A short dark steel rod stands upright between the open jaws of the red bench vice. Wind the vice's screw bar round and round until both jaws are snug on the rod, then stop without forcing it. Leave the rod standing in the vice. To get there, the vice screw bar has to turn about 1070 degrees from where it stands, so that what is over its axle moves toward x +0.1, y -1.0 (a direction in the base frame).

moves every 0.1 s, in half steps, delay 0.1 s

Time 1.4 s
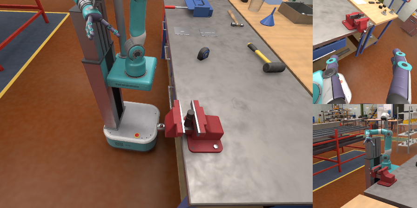C550 R453581402556547432439468427106t500437622i510562623m490562623e482558466

hold
Rt500497499i500503499m500503499
Rt500489494i500512494m500512494
Rt500479486i500522486m500522486
Rt500475480i500526480m500526480
Rt500480482i500521482m500521482
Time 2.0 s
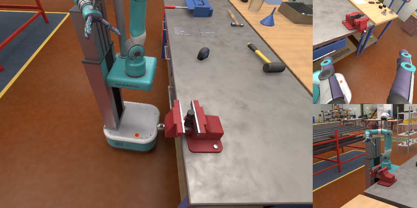C550 R453581402557547432439468427106t500422614i510577615m490577615e482558466

hold
Ri500505495m500505495
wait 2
R502502498502500500500
R501506492504500498500
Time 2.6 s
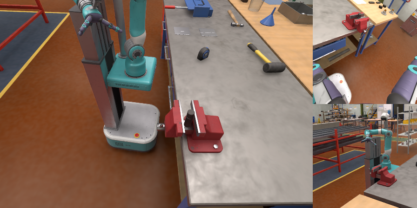C550 R453581402557547432439468427106t500407600i510593602m490593602e482558466

R502512484508500497500
R503518473511502495500
R505528461515504492500
R508536449521506491500
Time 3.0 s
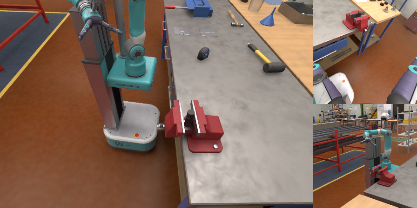C550 R454584399558550435438474426106t500407600i510593601m490593601e480558466

R511542440525508489500
R513544438527510489500
R513544436527510489500
R514546434525510491500
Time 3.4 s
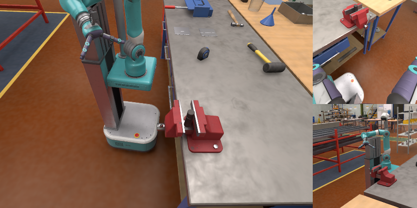C550 R456593386559556442433493426106t500407600i510593601m490593601e473557462

R514548432525512491500
R516550432527514491500
R516550432527514491500
R518550431525514491500
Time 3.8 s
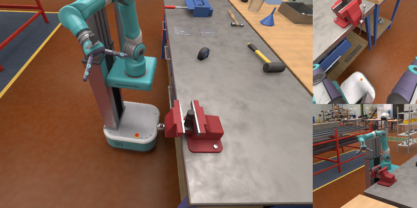C550 R460603372559563450428513432106t500407600i510593601m490593601e466558453

R518552431525514491500
R520552431525516489500
R520552429525516491500
R520554431525516491500
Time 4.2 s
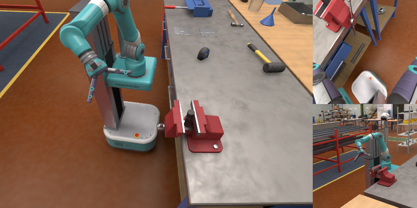C550 R464615357559568457423531444106t500407600i510593601m490593601e461562439

R522554431525516491500
R522554429523518491500
R519550437519518494500
R516542450515514494500
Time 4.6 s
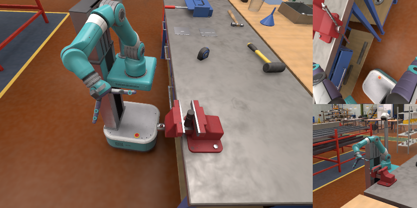C550 R469627342559572464420545461106t500407599i510593601m490593601e458571423

R512528464511510495500
R508518479508508497500
R503510490
hold
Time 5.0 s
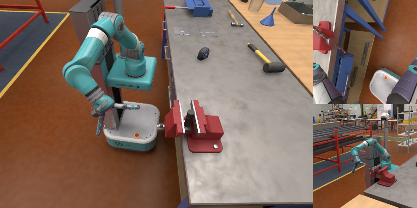C550 R472634334558574466419551472106t500407599i510593601m490593601e458577414

hold
hold
R510502499
R524504497
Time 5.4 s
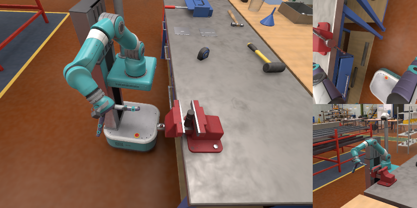C550 R472634333558574466419551473106t500407599i510593601m490593601e458577414

R544508495
R558512493
R569512488
R574508481
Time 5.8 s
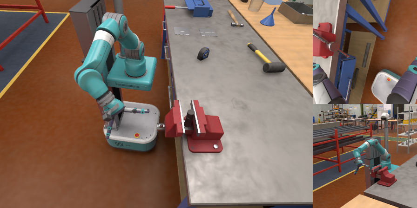C550 R483636332558574466419551473106t500407599i510593601m490593601e462577414

R563504466
R545500454
R522506447
R508516447
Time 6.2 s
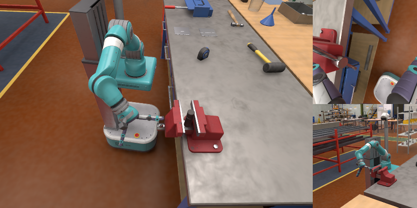C550 R495638322558574467419551473106t500407599i510593601m490593601e468584406

R502534447
R500552450
R500572466
R501584488t500501502
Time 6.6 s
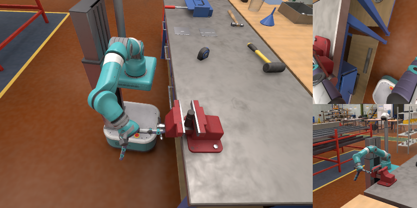C550 R496645314559573467419552472106t500406598i510593601m490593601e468594399

R500580516
R501572540
R499552561
R499530577
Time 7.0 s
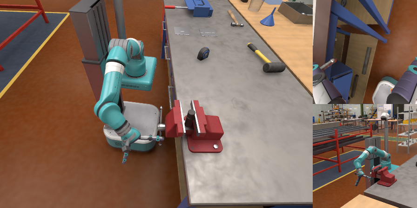C550 R496660318559573466419553474106t500408601i510593601m490593601e468595398

R499500581
R501474578
R501450562t500496496
R501430544t500494493
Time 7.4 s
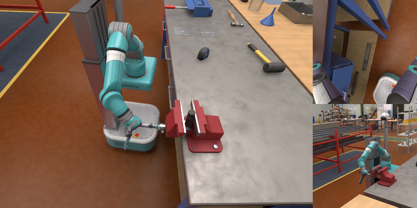C550 R495659334558574466418552474106t500412605i510593601m490593601e468582407

R502420518t500492491
R503418494t500490488
R502428466t500489486
R501444443t500488485
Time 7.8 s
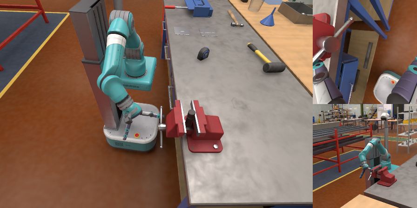C550 R496643335557575466418550472106t500411605i510593601m490593601e469575415

R502470427t500492488
R501496419t500493490
R501526425
R501550437t500495492
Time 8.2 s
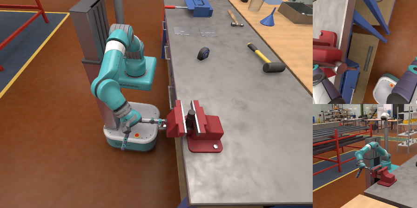C550 R497640319558574466419551471106t500406598i510593601m490593601e469588402

R501568458
R500582480t500495493
R501584508
R500578532
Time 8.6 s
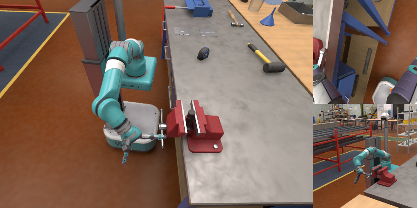C550 R497652314559573467419552472106t500405598i510593601m490593601e468597397

R499558557t500496494
R498538573
R499508581
R501480580t500496494
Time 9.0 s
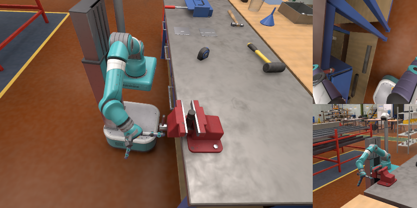C550 R497662325558574466419553475106t500406598i510593601m490593601e468590401

R502454568t500496494
R502434550498496500500
R501422524
R500420498t500493491
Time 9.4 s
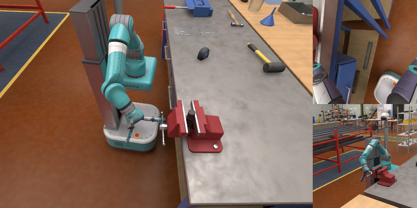C550 R497652337557575466418551474106t500408601i510593601m490593601e469577412

R500428470
R500442448t500493491
R500468430t500494492
R501490421
